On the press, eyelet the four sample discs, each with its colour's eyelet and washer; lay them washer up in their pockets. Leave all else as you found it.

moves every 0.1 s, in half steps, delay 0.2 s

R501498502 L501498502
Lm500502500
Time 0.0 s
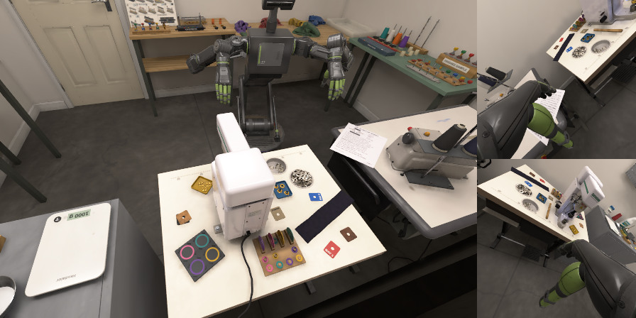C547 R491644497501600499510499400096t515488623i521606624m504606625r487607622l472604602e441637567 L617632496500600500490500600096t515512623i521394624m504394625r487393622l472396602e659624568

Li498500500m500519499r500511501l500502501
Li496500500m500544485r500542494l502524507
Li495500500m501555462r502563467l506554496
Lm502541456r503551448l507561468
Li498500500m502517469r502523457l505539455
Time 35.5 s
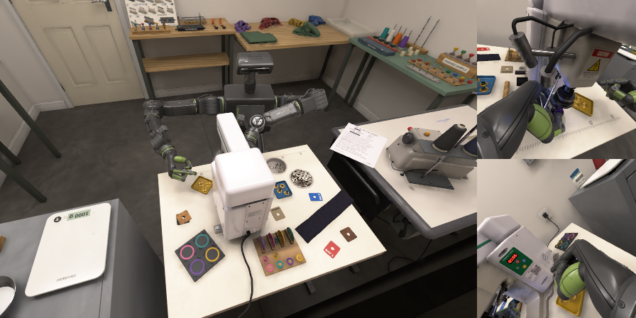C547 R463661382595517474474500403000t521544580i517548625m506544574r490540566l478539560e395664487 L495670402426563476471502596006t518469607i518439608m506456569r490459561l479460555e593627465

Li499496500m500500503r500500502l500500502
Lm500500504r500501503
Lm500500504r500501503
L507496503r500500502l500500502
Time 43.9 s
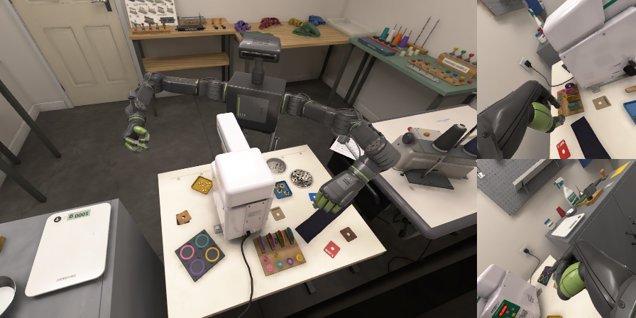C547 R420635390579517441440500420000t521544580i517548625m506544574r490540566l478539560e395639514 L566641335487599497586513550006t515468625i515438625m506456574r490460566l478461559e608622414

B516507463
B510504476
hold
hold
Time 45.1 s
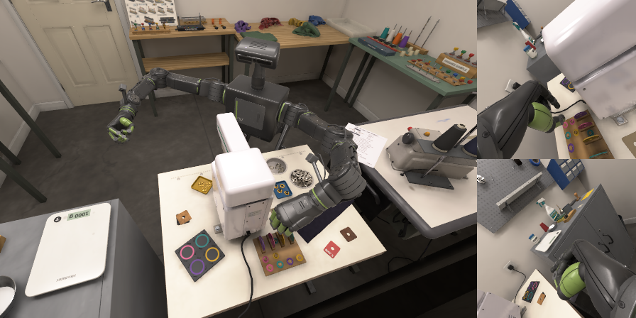C547 R402635399567517428427500431000t521544580i517548625m506544574r490540566l478539560e399639525 L536640320487599500593513535006t515468625i515438625m506456574r490460566l478461559e591622390

L475554501500504488500
L467570504499506487500
L470576505499506487500
L475572506500504488500
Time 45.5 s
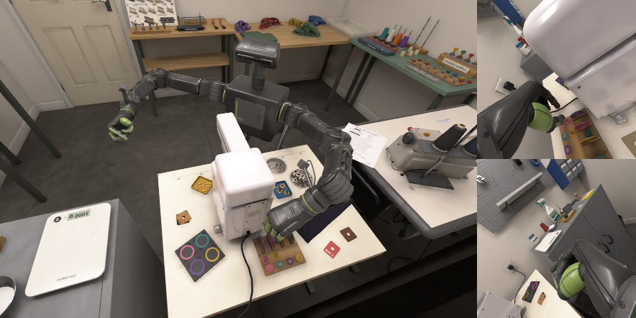C547 R402635399567517428427500432000t521544580i517548625m506544574r490540566l478539560e399639525 L532650320493600500594506532006t515468625i515438625m506456574r490460566l478461559e590624389

L486552504e499516494
L496534500e504508500
L501516502500500500500
hold
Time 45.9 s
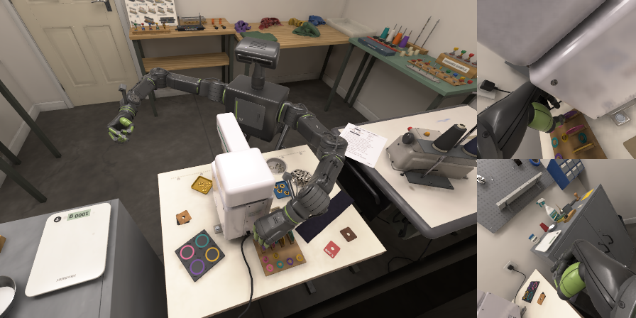C547 R402635399567517428427500431000t521544580i517548625m506544574r490540566l478539560e399639525 L527663320500600500595500530006t515468625i515438625m506456574r490460566l478461559e589629388

hold
hold
L503510498
L503522498
L503526498
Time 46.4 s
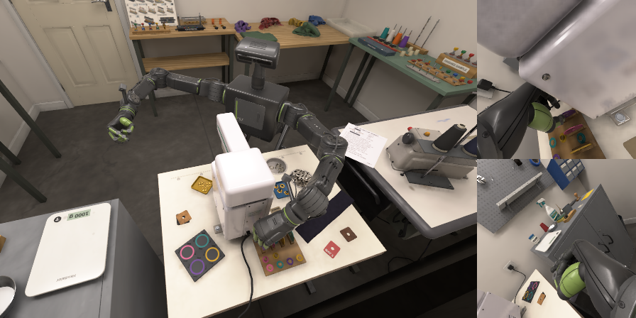C547 R402635399567517428427500431000t521544580i517548625m506544574r490540566l478539560e399639525 L527665321500600500595500530006t515468625i515438625m506456574r490460566l478461559e589629388

L503520501
L504512502
hold
hold
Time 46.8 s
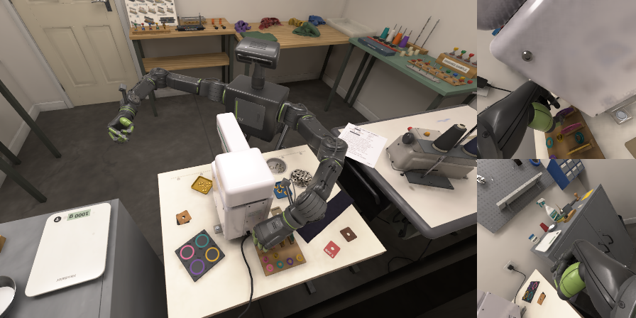C547 R402635399567517428427500431000t521544580i517548625m506544574r490540566l478539560e399639525 L528670320500600500595500530006t515468625i515438625m506456574r490460566l478461559e590632387

Lt500494500i501505500
hold
Lt500494500i501505500
Lt500494500i501505500
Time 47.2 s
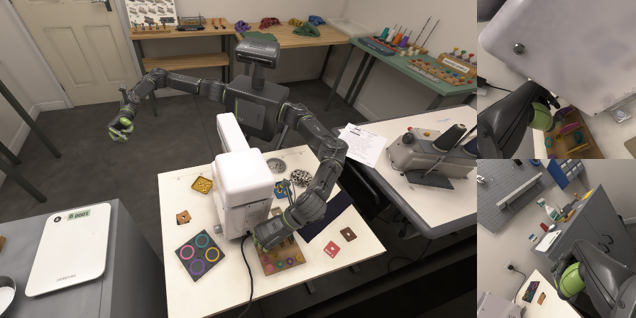C547 R402635399567517428427500431000t521544580i517548625m506544574r490540566l478539560e399639525 L528671320500600500595500530003t515466625i516440626m506456574r490460566l478461559e591632387

Lt500495500i500505500
Lt500495500i500505500
Lt500496499i500503499
Lt500492497i501507497m500500497r500500497l500500498
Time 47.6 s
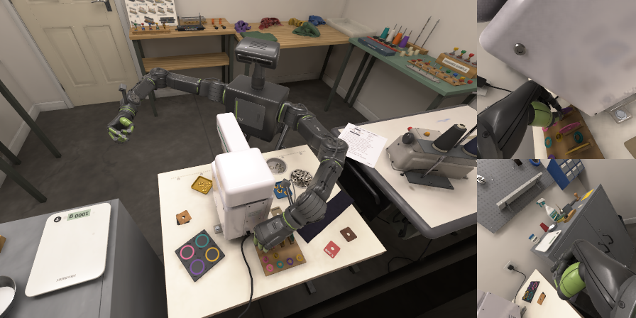C547 R402635399567517428427500431000t521544580i517548625m506544574r490540566l478539560e399639525 L528671320500600500595500530000t515460625i516445626m506456574r490460566l478461559e591632387

Li502507497l501500497
Lt501490496i501504497m500500497r500500497
Lt501491497i501503498m500500497r500500497l501499497
Lt501491497m500500497r500500497
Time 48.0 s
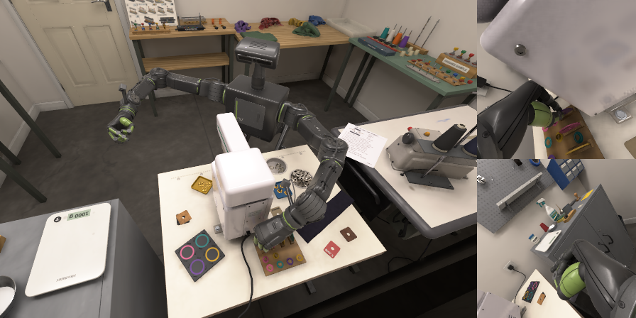C547 R402635399567517428427500431000t521544580i517548625m506544574r490540566l478539560e399639525 L528671320500600500595500530000t515461625i517449626m506456571r490460563l479461557e590632387

Lt501493498i501507498m500500497r500500497l500500498
L501494502i501507497m500500497r500500497l500500498
L500480500
L500464500m500500497r500499498l500499498
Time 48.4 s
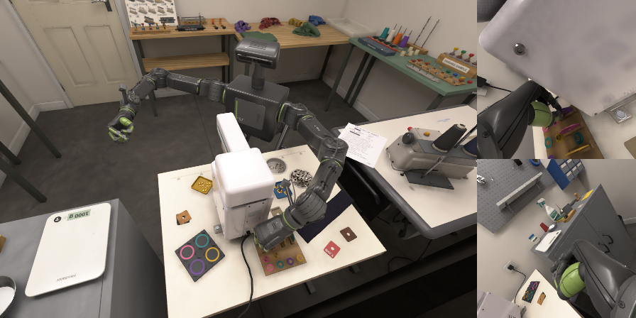C547 R402635399567517428427500431000t521544580i517548625m506544574r490540566l478539560e399639525 L528671320500600500595500530000t515458624i517446626m506456568r490460560l479460554e591632387

L501450502
L504440502
L508436502496500500500t500494498r499498499
L517436504494500501500
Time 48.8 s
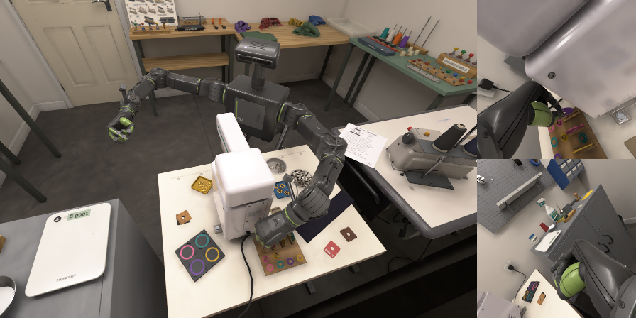C547 R402635399567517428427500431000t521544580i517548625m506544574r490540566l478539560e399639525 L528663320500600500595500530000t515458624i517446625m506456565r491459558l479459552e589630388

L535430507489500505500e531466516
L549424510483500506500e554470523
L552426512481500507500e559478522
L547434511484500505500
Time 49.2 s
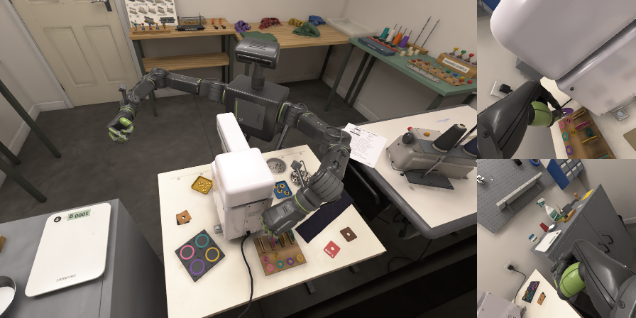C547 R402635399567517428427500431000t521544580i517548625m506544574r490540566l478539560e399639525 L533648321498600493595504530000t515458624i517446625m506456565r490458557l478459552e591623390

L535450507489500505500
L522468505492502503500
L512484504
L504494502
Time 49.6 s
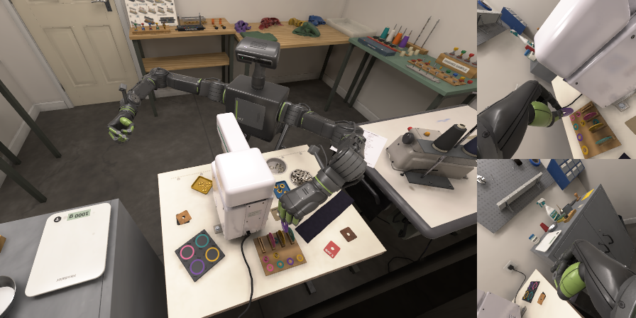C547 R402635399567517428427500431000t521544580i517548625m506544574r490540566l478539560e399639525 L541636322494598483595511529000t515458624i517446625m506456565r490458557l478459552e601620394

hold
hold
hold
hold
hold
